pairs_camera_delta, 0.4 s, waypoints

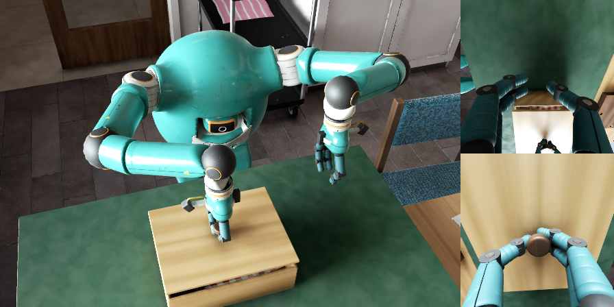R -24 184 1135, 0 71 70, -28 -67 68, 7, tips 0 -15 143, 12 8 145, -12 10 145. L 244 46 1184, 2 76 65, 27 63 -73, 30, tips 0 24 146, 12 -23 147, -12 -23 147. Base. Camera 1072, 0 -71 -71

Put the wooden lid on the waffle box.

R: position x=+0 y=+4 z=+5 rotation rx=+1.4 ry=+0.7 rz=+0.0 grip=-7 thumb thumb_x=+0 thumb_y=+17 thumb_z=-8 index index_x=+0 index_y=-13 index_z=-6 middle middle_x=+0 middle_y=-16 middle_z=-7 | L: position x=+0 y=+0 z=+0 thumb thumb_x=+0 thumb_y=+0 thumb_z=+0 index index_x=+0 index_y=+0 index_z=+0 middle middle_x=+0 middle_y=+0 middle_z=+0 | base forward=+0 left=+0 turn_left=+0.0
